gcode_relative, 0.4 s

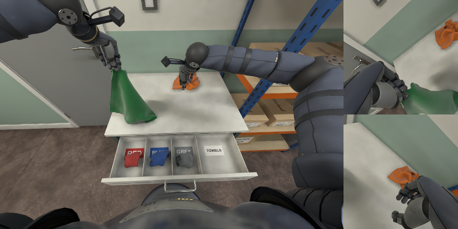R 598 -105 981, -1 0 -100, 100 1 -1, 24, tips 15 27 124, 21 66 125, 4 67 125, -13 67 121, -28 68 110. L 563 169 1112, 0 0 -100, -100 5 0, 0, tips 15 -38 125, 21 -53 126, 3 -53 126, -12 -47 122, -28 -49 109. Base. Head -5 52. Camera 125 -7 1350, 61 -5 -79, -9 -100 0

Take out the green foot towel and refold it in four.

T1 G91 G1 X0.0 Y0.0 Z0.0 A0.0 B0.0 C0.0 S24.2
T2 G91 G1 X-3.6 Y-8.5 Z44.2 A0.0 B0.0 C-0.3 S0.0
